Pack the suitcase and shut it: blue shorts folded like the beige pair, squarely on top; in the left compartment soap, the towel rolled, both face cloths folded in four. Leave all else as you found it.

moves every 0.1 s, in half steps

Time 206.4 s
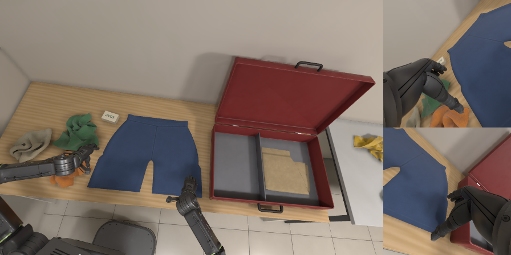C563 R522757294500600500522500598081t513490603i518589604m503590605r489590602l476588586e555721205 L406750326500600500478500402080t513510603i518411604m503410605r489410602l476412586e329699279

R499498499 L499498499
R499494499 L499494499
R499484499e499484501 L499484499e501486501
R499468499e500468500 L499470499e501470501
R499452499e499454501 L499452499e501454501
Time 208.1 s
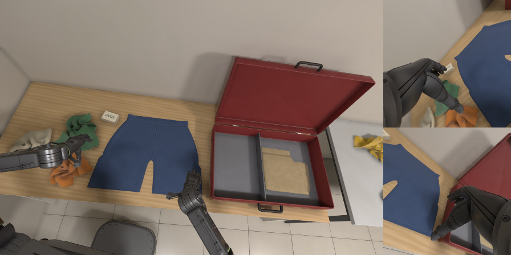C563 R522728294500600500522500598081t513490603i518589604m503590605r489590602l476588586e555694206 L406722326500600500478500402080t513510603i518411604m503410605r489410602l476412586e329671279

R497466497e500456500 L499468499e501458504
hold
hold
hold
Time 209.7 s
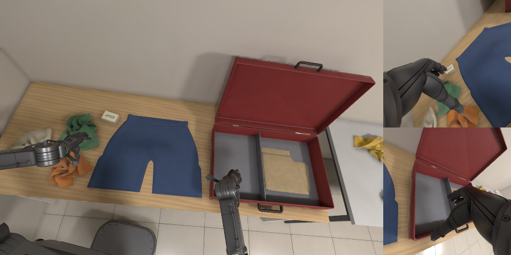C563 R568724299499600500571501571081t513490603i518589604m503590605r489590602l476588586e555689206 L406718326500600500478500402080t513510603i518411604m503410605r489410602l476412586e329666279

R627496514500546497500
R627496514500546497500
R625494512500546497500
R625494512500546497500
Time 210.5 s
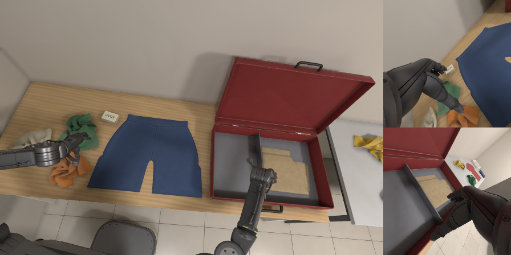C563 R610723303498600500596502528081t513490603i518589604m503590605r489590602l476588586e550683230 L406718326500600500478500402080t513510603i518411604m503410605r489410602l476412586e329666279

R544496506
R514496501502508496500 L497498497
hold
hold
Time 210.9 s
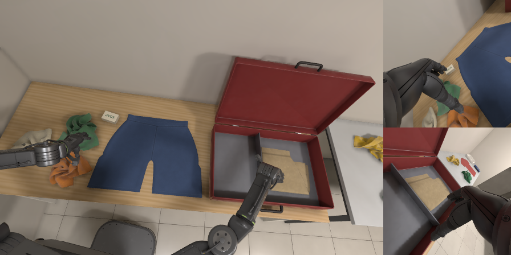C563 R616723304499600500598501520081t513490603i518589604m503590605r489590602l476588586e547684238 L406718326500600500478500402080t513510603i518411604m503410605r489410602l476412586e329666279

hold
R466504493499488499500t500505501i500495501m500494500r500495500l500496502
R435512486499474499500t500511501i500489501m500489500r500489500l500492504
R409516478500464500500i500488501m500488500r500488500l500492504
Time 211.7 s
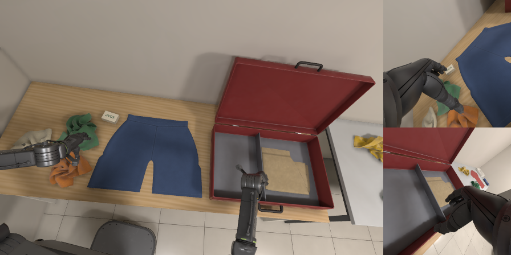C563 R597727300501600500589499545059t513505605i518575606m503576605r490574602l477576591e554687216 L406718326500600500478500402080t513510603i518411604m503410605r489410602l476412586e329666279

R398522477500460503500t500509500m500497500r500497500l500496501
R398520477500460503500t501519497i500490499m500492499l500498500
R398520475499460501500t500498500i500499500m500498500
R398520475499458501500i500501500
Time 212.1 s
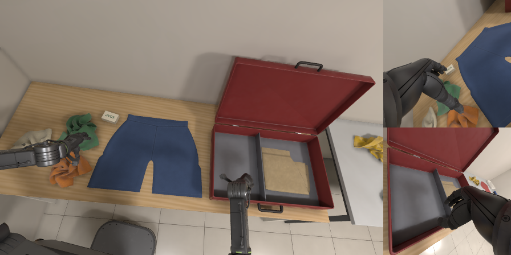C563 R580731297501600501577499564035t513520604i518566605m503569605r490571602l477572592e555693206 L406718326500600500478500402080t513510603i518411604m503410605r489410602l476412586e329666279

R399522476499458501500
R401524475500458503500
R402530473500460503500
R404536469500458503500
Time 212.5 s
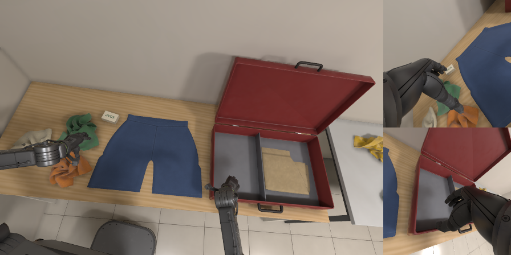C563 R565735293501600500561499579050t513508605i518570605m503570605r490571602l477573592e555698198 L406718326500600500478500402080t513510603i518411604m503410605r489410602l476412586e329666279

R407542466499456501500
R409548464499454501500
R412552461499454501500
R414556460499454501500
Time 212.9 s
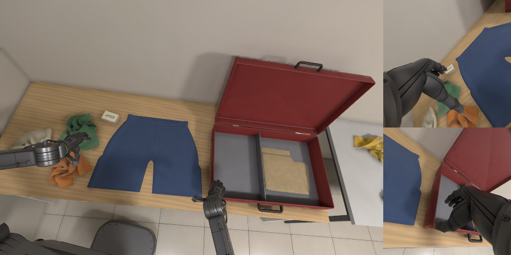C563 R550743288501600500540500592050t513508605i518570605m503570605r490571602l477573592e554704192 L406718326500600500478500402080t513510603i518411604m503410605r489410602l476412586e329666279

R414558460501456501500
R414558460501454501500
R414558460500454503500
R415558458499454501500e494502476
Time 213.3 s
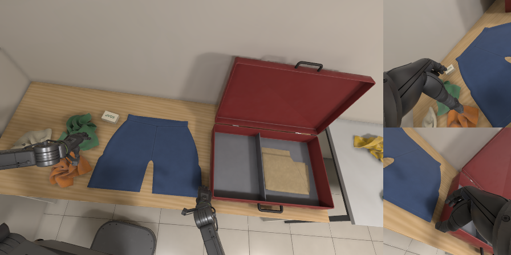C563 R536752282501600501515499599050t513508605i518570605m503570605r490571602l477573592e553708186 L406718326500600500478500402080t513510603i518411604m503410605r489410602l476412586e329666279

R417560460499454501500
R415560461500454500500
R414558460500456500500
R414558460499456501500e503490506
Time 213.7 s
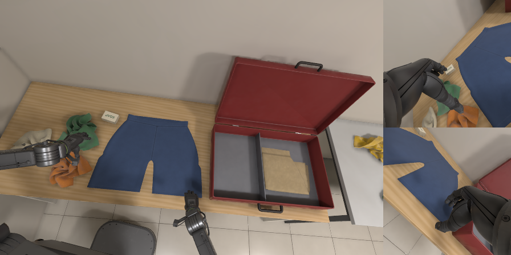C563 R523762276501600500490500600050t513508605i518570605m503570605r490571602l477573592e552708183 L406718326500600500478500402080t513510603i518411604m503410605r489410602l476412586e329666279

R415558458499456501500e505486514
R417560460499454501500e509484524
R421556461501456501500e509486530
R440540471501468501500
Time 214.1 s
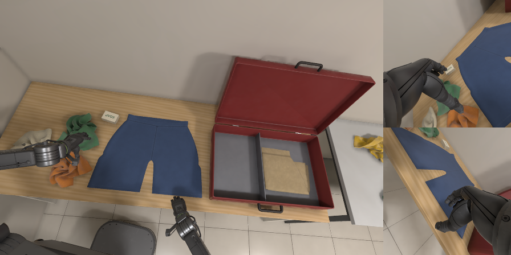C563 R510772270501600500466500594050t513508605i518570605m503570605r490571602l477573592e553705186 L406718326500600500478500402080t513510603i518411604m503410605r489410602l476412586e329666279

R465520483
hold
R494500497499498501500
hold
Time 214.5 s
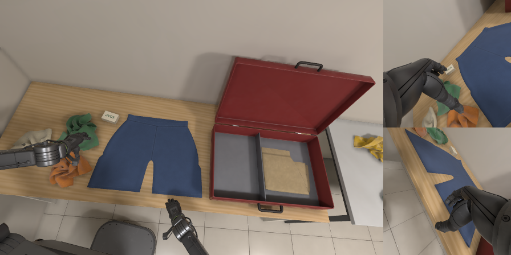C563 R505774268500600501459500591050t513508605i518570605m503570605r490571602l477573592e553705188 L406718326500600500478500402080t513510603i518411604m503410605r489410602l476412586e329666279

hold
hold
B502500497
B508502487
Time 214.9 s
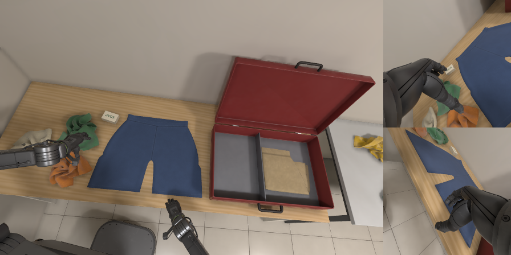C563 R506774268500600500459500591050t513508605i518570605m503570605r490571602l477573592e553705188 L406718326500600500478500402080t513510603i518411604m503410605r489410602l476412586e329666280

R500500500 B518503472
B528504457
B535505445
B541506436
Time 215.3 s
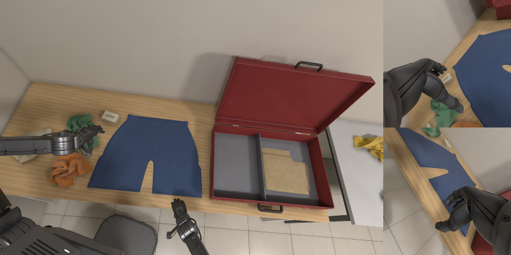C563 R513774269500600500469500595050t513508605i518570605m503570605r490571602l477573592e552705184 L422717338500600500467500406080t513510603i518411604m503410605r489410602l476412586e340666300

B546506429
B549506425
B548505425
B546505428
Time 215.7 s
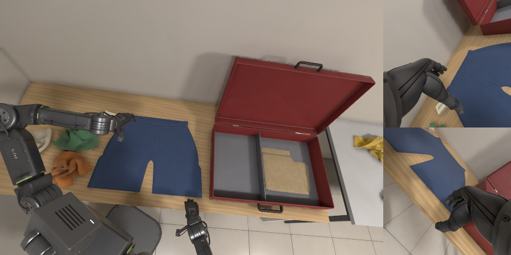C563 R529774268500600500490500600050t513508605i518570605m503570605r490571602l477573592e548705177 L454718356500600500448500415080t513510603i518411604m503410605r489410602l476412586e365666336

B542505434
B537505443
B529504455
B520504468
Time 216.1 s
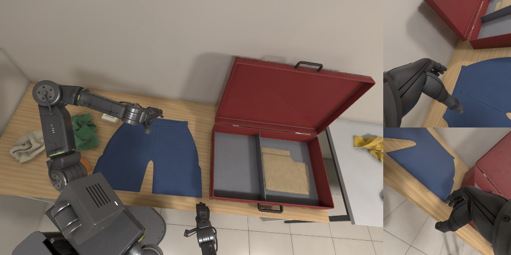C563 R541775265500600500507500600050t513508605i518570605m503570605r490571602l477573592e544705171 L482718364500600500434500425080t513510603i518411604m503410605r489410602l476412586e391666359

B510502483
hold
hold
hold
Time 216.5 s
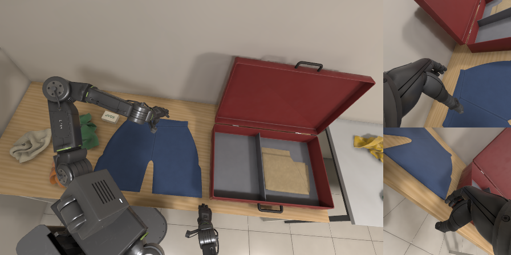C563 R542774264500600500510500599050t513508605i518570605m503570605r490571602l477573592e543705170 L486717364500600500432500427080t513510603i518411604m503410605r489410602l476412586e395666363

hold
hold
B500499505
B500497519
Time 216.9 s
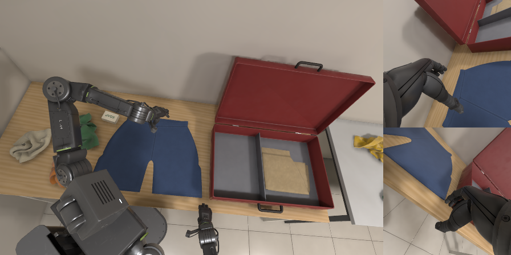C563 R543775264500600500510500600050t513508605i518570605m503570605r490571602l477573592e544705171 L486718365500600500432500427080t513510603i518411604m503410605r489410602l476412586e395666362

B500494537
B500491553
B500490562
B500489565
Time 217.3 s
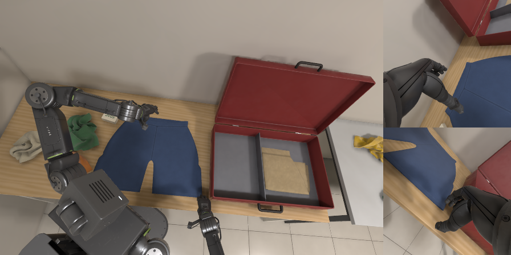C563 R542774276500600500496500600050t513508605i518570605m503570605r490571602l477573592e556705184 L472718368500600500443500418080t513510603i518411604m503410605r489410602l476412586e382666353

B500490560
B499492550
B499495534
B500497516
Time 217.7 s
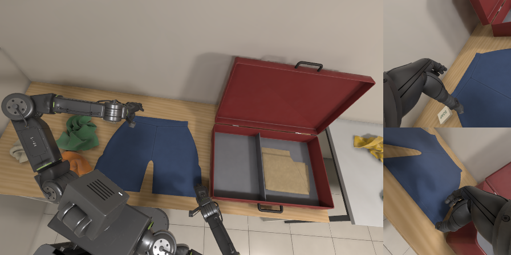C563 R539775289500600500481500598050t513508605i518570605m503570605r490571602l477573592e566705200 L456718369500600500456500410080t513510603i518411604m503410605r489410602l476412586e370666341

hold
hold
hold
L497498497
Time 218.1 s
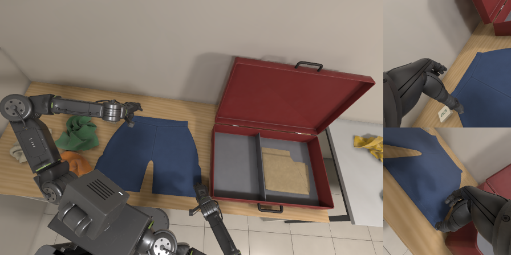C563 R539775289500600500481500598050t513508605i518570605m503570605r490571602l477573592e567705201 L456718369500600500456500410080t513510603i518411604m503410605r489410602l476412586e369666341

hold
hold
hold
R467502511500486500500t500503500i500498500m500497500r500497500l500497500 L492518512500508500500t500498501i500502501m500503500r500503500l500502501
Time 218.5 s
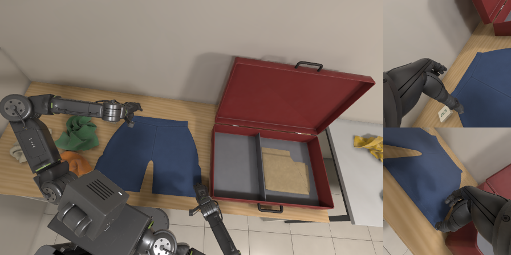C563 R539774289500600500481500598050t513508605i518570605m503570605r490571602l477572592e567705201 L456718369500600500456500410080t513510603i518411604m503410605r489410602l476412586e369666341

R434506526500472500500t500504500m500499500r500496500l500496500 L486536526500516500500t500492501i500508501m500508500r500508500l500506503
R406510537500460500500t501514498i500493499m500496499 L481552539500524500500t500489501i500512501m500512500r500512500l500508504
R398510543500456500500t500501500i500499500m500499500 L478558544500526500500t500488500i500512500m500512500r500512500
R396510544500456500500t501511498i500493499m500495499 L480560546501526499500t500488500i500511500m500512500r500512500l500506503
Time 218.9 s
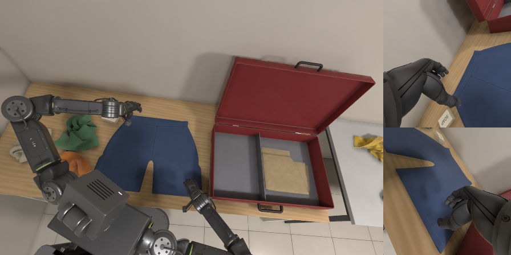C563 R525776295500600500461500592038t513516604i518566605m503567605r490567602l477569592e572704214 L453726375499600500445499416062t513498604i518424605m503423605r490423602l476420590e366671342

R395510542500456500500t499495500i500501500m500499500 L480558543501526499500t500488500i500511500m500512500r500512500l501509502
R395510542501456501500t500496500 L480556543501526499500i500505500m500503500r500507500l501509502e480552508
R395510542501456501500 L480556543501526499500t500498500i500501500m500501500r500501500l500504501
R395510542501456501500 L480558543500524500500t500498500i500501500m500501500r500502500l500504500
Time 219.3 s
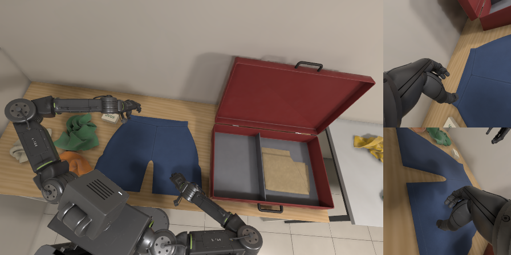C563 R508778303500600500439500579041t513512604i518566605m503566605r490567602l477569592e575705237 L450735382500600500433500425047t513490605i518431605m503429605r490431602l477428592e363679343

R396510541500456500500 L480558543500526500500t501487498i500508499m500506499
R395510540500456500500 L480558543501526499500t500499500i500502500m500502500r500502500l500501500
R397508538501456501500 L481556542501526499500t500494500i500504500m500502500l500501500
R394508532501456501500 L481556539501526499500t499506501i500497501
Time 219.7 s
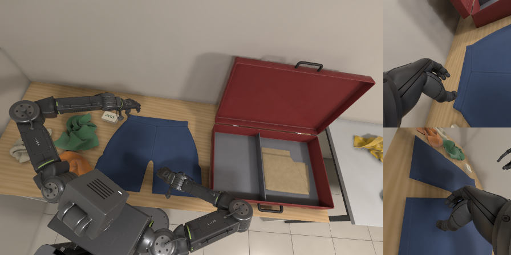C563 R492780310500600499422501562042t513512604i518566605m503566605r490567602l477569592e571707260 L448745390500600500423500436037t513484604i518435605m503433605r490433602l477431592e362685344

R393508528501456501500 L482554536501524499500i500499500l500501500
R390506520501464501500 L482552533501524499500
R388504511501474501500 L482550530501522499500t500502500
R384504501501482501500 L482550525500520500500
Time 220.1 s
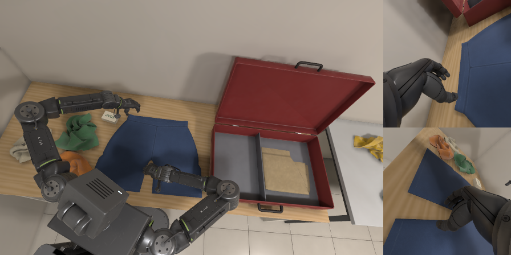C563 R474781314500600500411501546042t513512604i518566605m503566605r490567602l477569592e561709279 L445753396500600500415500447042t512488605i518434605m503434605r490433602l477431592e363689346

R384502495501486501500 L484548521500520500500
R382502489501488501500e419536577 L484548518501520501500
R382500489501488501500e412534573 L485546516503520500500e511524509
R382500487501488501500e405534568 L484546515501520499500e509524510
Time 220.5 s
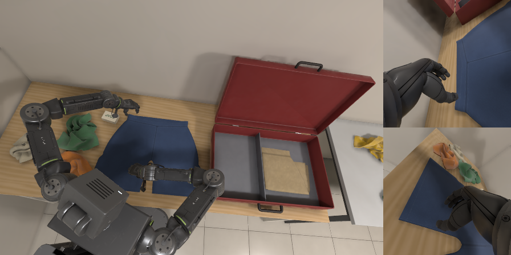C563 R455782313500600500408500539042t513512604i518566605m503566605r490567602l477569592e548715292 L442762399500600500410500457042t513488605i518434605m503434605r490433602l477431592e364694347

R380500485501488501500e404532561 L484546515500520500500
R382500484501486501500 L484546515500520500500
R380502485501486501500 L485546516501520501500
R382502487501486501500 L484546515501520499500
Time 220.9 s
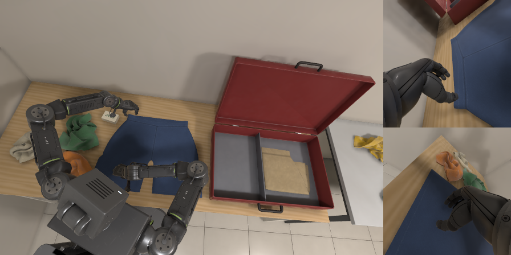C563 R435782311500600500405500532042t513512604i518566605m503566605r490567602l477569592e532720302 L439769402500600500405500468042t513488605i518434605m503434605r490433602l477431592e366698349

R383502485500488500500e396548525 L484546515501520499500
R387504484501488501500e402568509 L485548514500520500500
R392506483501488501500e406584492 L488548514501520501500
R400512483501490501500e409588481 L491548511501516501500
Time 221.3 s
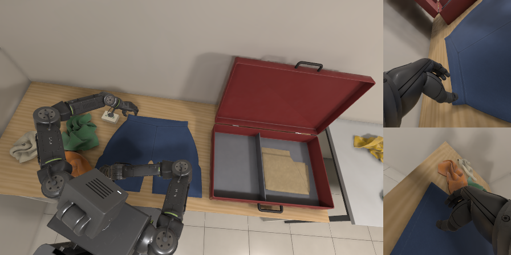C563 R417783309500600500403501525042t513512604i518566605m503566605r490567602l477569592e515729305 L437778405500600500402500479042t513488605i518434605m503434605r490433602l477431592e369705350

R407516482501490501500e412586472 L493548510501512501500
R414522481e417584463 L494550505500510500500
R423526481501494501500e424580456 L496550504500508500500
R448534485e444574451 L499550501501506499500
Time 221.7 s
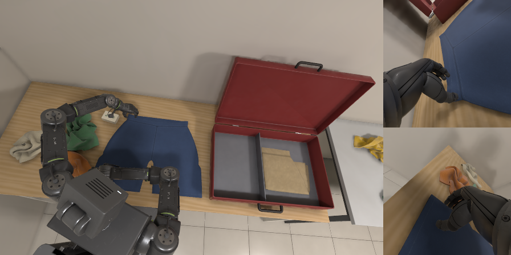C563 R402787307500600499402500521042t513512604i518566605m503566605r490567602l477569592e501742300 L436786406500600499401500484042t513488605i518434605m503434605r490433602l477431592e372710351

R473540492e468564453 L500548500
R493536495e486550461 L501536499
R500528497e493536469 L501524499
R503518497e495528474 L500514497501500501500
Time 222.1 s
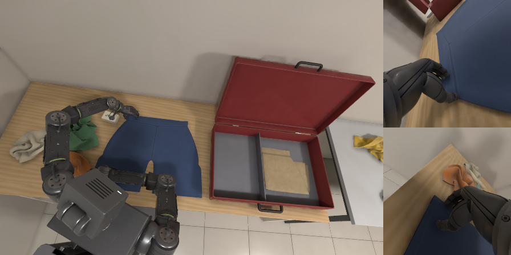C563 R400792306500600500402500520042t513512604i518566605m503566605r490567602l477569592e497751293 L436792407501600500401500485042t513488605i518434605m503434605r490433602l477431592e374714351

R502512496e495522480 L500510497
R502508496e496516487
Re496508493
hold
